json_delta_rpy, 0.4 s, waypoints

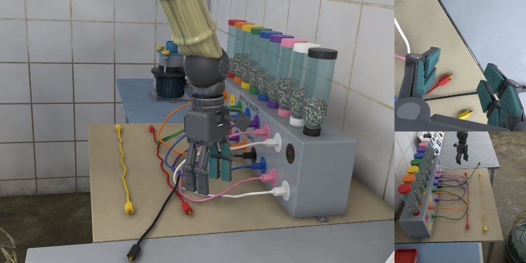R 655 -521 108, 6 -7 -100, -82 -57 -1, 70. Base. Camera 327 -1335 503, 32 89 -32, 94 -32 5

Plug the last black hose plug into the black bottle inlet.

{"arm": {"position": {"x": -58.8, "y": -18.4, "z": -10.0}, "rotation": {"roll": 0.6, "pitch": 0.7, "yaw": -24.8}}}
